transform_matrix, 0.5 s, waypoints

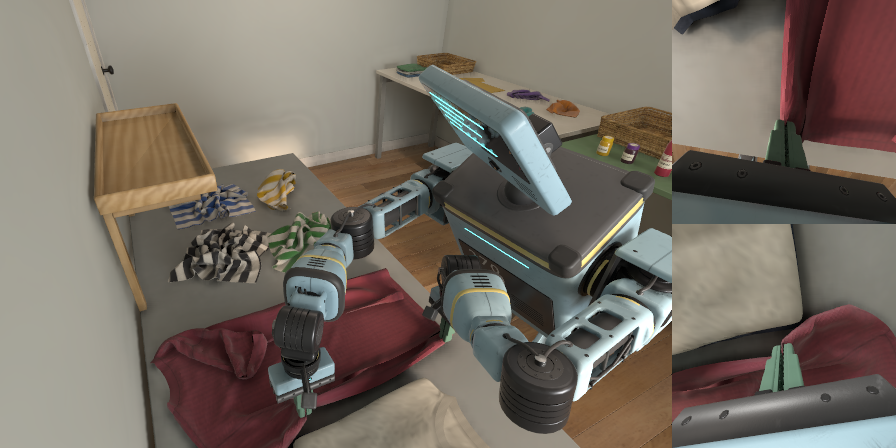R 655 -9 883, 4 6 -100, 99 -12 3, 3. L 259 -11 838, -1 -1 -100, -14 -99 1, 2. Base. Camera 845 396 1611, -45 -70 -56, -84 54 0
right matrix: 0.121 0.992 0.042 0.655 0.991 -0.124 0.060 -0.009 0.065 0.034 -0.997 0.883; gripper: 0.003
left matrix: 0.990 -0.138 -0.011 0.259 -0.138 -0.990 -0.006 -0.011 -0.010 0.007 -1.000 0.838; gripper: 0.002
base: 0.000 0.000 0.000

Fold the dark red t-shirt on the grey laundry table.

right matrix: 0.123 0.991 0.041 0.655 0.990 -0.126 0.058 -0.009 0.063 0.033 -0.997 0.885; gripper: 0.000
left matrix: 0.990 -0.139 -0.011 0.259 -0.140 -0.990 -0.005 -0.011 -0.010 0.007 -1.000 0.838
